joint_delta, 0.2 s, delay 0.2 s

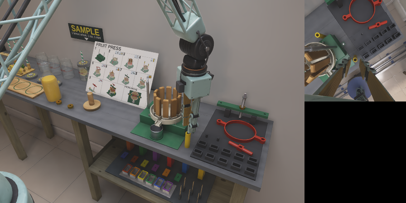R joints 29 38 110 0 32 14, 665 -347 120, 0 0 -100, -68 -74 0, 36. Torso joints 152. Camera -55 -586 737, 72 41 -56, 48 -88 -2

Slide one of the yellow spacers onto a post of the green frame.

R500530509500461500499
